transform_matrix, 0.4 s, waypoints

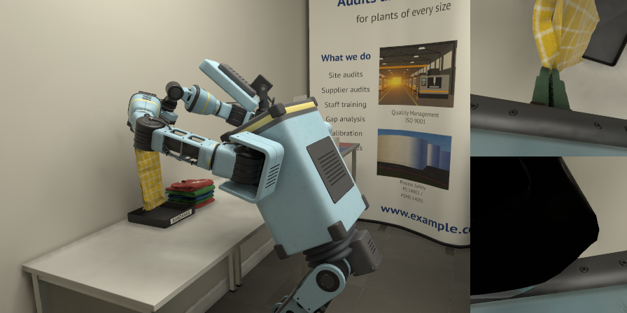R 673 -47 383, 46 15 -87, 88 1 47, 2. L 675 68 352, 46 -14 -88, -89 0 -46, 3. Base. Camera -529 1316 616, 50 -85 -19, -87 -50 -4
right matrix: -0.077 0.883 0.464 0.673 0.989 0.009 0.147 -0.047 0.126 0.470 -0.874 0.383; gripper: 0.002
left matrix: -0.066 -0.888 0.456 0.675 -0.990 0.003 -0.139 0.068 0.122 -0.460 -0.879 0.352; gripper: 0.003
base: 0.000 0.000 0.000

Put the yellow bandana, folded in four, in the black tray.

right matrix: -0.076 0.882 0.464 0.672 0.989 0.008 0.146 -0.047 0.125 0.470 -0.874 0.384; gripper: 0.003
left matrix: -0.066 -0.888 0.456 0.675 -0.991 0.003 -0.137 0.069 0.121 -0.461 -0.879 0.352; gripper: 0.004
base: -0.001 0.056 0.000
